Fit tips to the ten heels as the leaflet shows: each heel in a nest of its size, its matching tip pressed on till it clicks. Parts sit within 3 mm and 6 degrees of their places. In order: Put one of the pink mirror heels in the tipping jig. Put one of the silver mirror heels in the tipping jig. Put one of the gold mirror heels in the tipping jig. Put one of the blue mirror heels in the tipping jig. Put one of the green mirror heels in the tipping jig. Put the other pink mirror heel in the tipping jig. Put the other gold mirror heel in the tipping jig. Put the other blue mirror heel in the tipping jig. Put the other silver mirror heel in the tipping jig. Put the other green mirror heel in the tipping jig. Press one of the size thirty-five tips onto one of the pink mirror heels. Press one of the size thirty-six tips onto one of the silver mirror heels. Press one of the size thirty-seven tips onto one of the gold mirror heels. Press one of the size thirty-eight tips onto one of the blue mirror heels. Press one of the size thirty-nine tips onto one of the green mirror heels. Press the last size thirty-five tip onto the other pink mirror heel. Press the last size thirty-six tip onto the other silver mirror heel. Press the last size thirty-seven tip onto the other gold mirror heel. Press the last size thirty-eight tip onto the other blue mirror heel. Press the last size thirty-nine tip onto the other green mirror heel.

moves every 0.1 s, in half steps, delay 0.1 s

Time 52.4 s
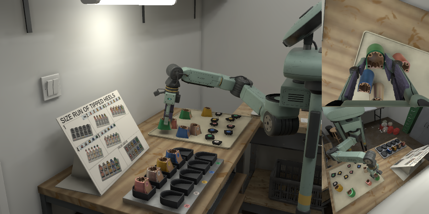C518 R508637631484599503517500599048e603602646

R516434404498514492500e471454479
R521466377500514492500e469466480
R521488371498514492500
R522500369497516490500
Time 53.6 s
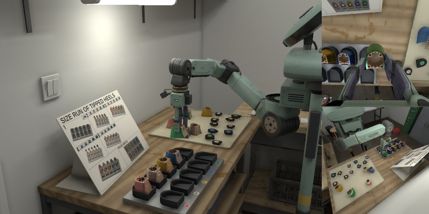C518 R520624561499600502544499590048e579580627

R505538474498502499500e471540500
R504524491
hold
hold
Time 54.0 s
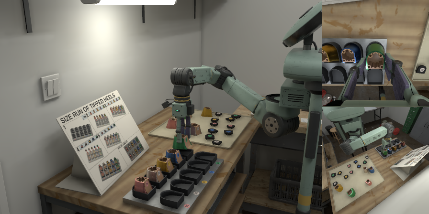C518 R522631553500600500546500589048e573586626

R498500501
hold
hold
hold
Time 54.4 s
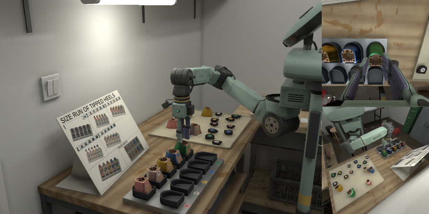C518 R522631553500600500546500589037e572586626

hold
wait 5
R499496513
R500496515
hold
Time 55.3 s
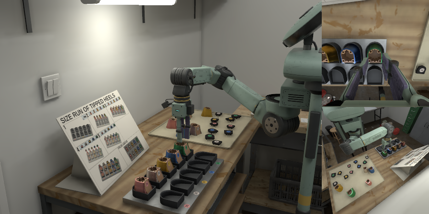C518 R521631555500600500546500589037e573586626

hold
R499500502500500500519
R500494523
R499490548501498502500
R500492579501494504500
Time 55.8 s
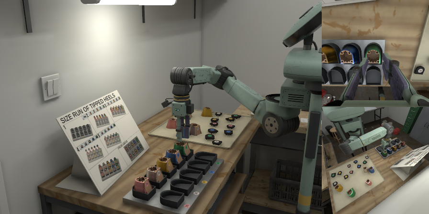C518 R521630557500600500546500589041e575586628

R498496602504490505500
R497498620504488505500
R498500630504486507500
R497500634505486509500e584514540
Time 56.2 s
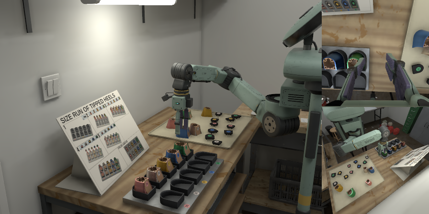C518 R521629576497600501540500591056e586590636

R498500632505486509500e584504530
R498500630504484507500
R498500632502484508500
R498500636503486510500e561518518
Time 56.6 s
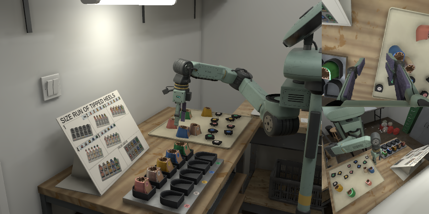C518 R521629604491600503530500595056e603594644

R498500630505486509500e561498509
R498502630505486509500e548502507
R497508626503486510500e536518508
R497520613502488508500e526528509
